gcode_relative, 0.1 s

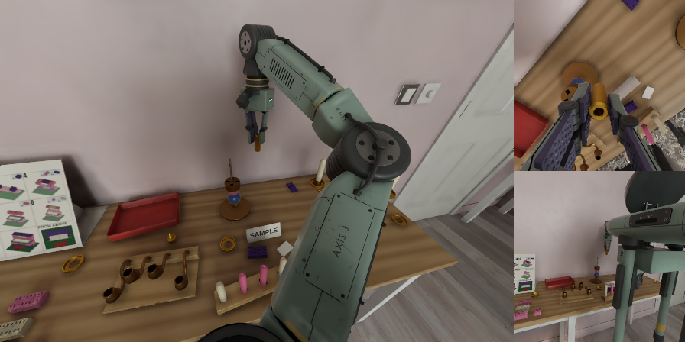R 742 -134 320, 0 0 -100, -71 -71 0, 20. Base. Camera 241 -19 562, 78 -18 -59, -22 -98 0

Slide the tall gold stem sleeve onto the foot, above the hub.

G91 G1 X3.8 Y16.6 Z-0.4 A0.0 B0.0 C0.0 S12.3
